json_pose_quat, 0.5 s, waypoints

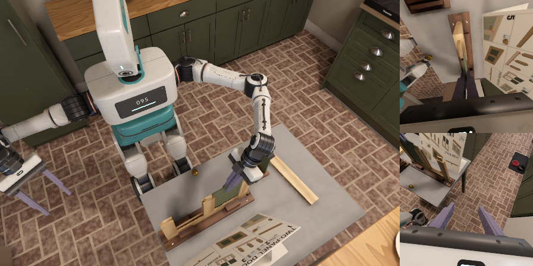R 372 -394 353, 49 24 -84, 42 -91 -2, 74. L 555 161 234, 2 -44 -90, 100 3 0, 4. Base. Camera 848 -90 1171, -50 24 -83, 46 89 -2
{"right": {"position": [0.372, -0.394, 0.353], "rotation": [0.070, -0.937, -0.203, -0.276], "gripper": 0.074}, "left": {"position": [0.555, 0.161, 0.234], "rotation": [0.163, 0.677, 0.700, -0.157], "gripper": 0.004}, "base": [0.000, 0.000, 0.000]}

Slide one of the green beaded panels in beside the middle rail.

{"right": {"position": [0.372, -0.394, 0.352]}, "left": {"position": [0.555, 0.161, 0.213], "rotation": [0.163, 0.677, 0.701, -0.157], "gripper": 0.000}}
